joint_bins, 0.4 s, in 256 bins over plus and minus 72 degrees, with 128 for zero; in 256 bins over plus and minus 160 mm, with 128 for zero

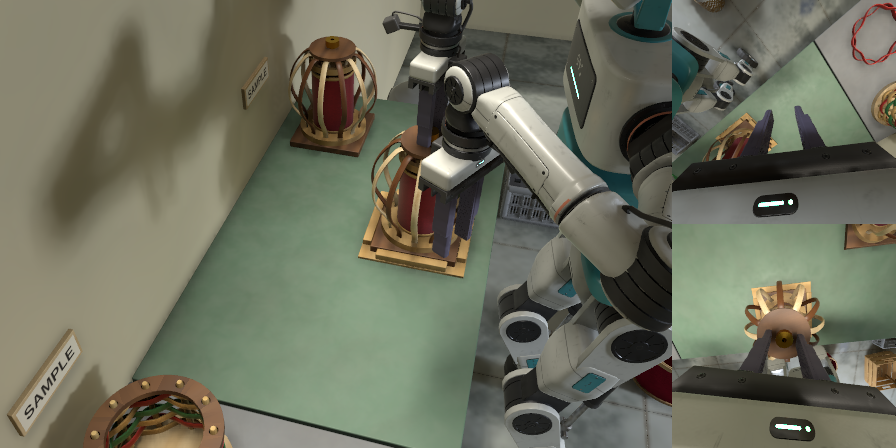R joints 135 8 -117 99 -46 70 95, 377 0 255, 0 -1 -100, -39 -92 1, 46. L joints 125 70 -100 122 -67 103 16, 339 300 277, 0 0 -100, 62 78 0, 40. Torso joints 365. Base. Camera 412 1019 958, 10 -73 -68, -99 -13 -1

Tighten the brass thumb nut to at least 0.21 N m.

115 133 142 128 114 138 51 91 128 128 128 128 128 128 128 80 128 128 128 128
